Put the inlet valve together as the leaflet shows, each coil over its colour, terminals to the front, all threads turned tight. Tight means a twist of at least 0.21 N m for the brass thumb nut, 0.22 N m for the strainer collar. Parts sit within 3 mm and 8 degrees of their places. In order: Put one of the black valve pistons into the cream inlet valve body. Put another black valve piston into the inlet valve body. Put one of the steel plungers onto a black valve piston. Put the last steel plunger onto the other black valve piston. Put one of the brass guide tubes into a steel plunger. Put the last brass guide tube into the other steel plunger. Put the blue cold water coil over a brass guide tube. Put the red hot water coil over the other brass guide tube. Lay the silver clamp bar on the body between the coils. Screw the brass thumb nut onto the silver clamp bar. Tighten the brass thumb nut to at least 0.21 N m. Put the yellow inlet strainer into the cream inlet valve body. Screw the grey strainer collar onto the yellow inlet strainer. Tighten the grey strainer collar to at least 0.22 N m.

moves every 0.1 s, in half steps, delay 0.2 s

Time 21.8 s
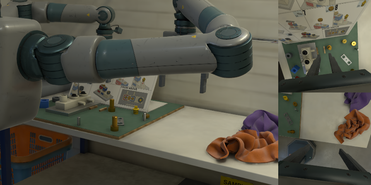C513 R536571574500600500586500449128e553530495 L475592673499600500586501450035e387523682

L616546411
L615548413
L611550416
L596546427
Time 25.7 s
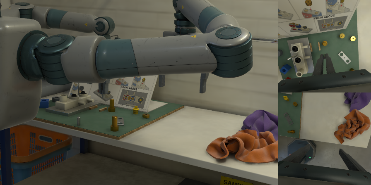C513 R536571574500600500586500449128e553530495 L462598671501600501586499449011e377526686

L382494555
L403500547
L432508531
L458510518
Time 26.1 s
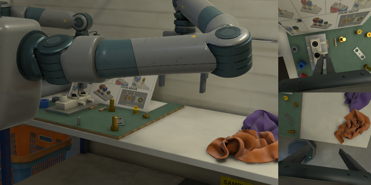C513 R536571574500600500586500449128e553530495 L441597681501600500586499449011e356526690

L480508507
hold
hold
hold
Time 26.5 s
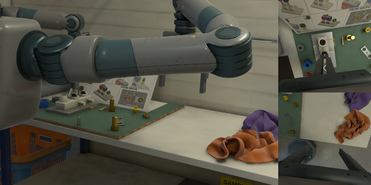C513 R536571574500600500586500449128e553530495 L436599683500600500586500449011e351527690

L497500501
L497502501
L497506501e503496499
L498508499e504502500
L498510499e504504500
L497512498
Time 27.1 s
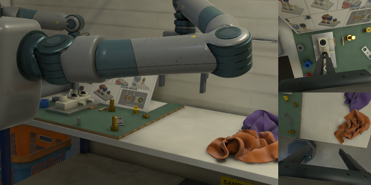C513 R536571574500600500586500449128e553530495 L436600684500600500586500449011e351527690

L497512498
L498512499
L498510499
L498512499
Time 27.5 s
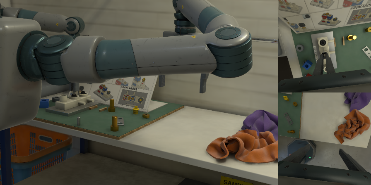C513 R536571574500600500586500449128e553530495 L436602684500600500586500450011e351528690

L498508499
hold
L497500501
hold
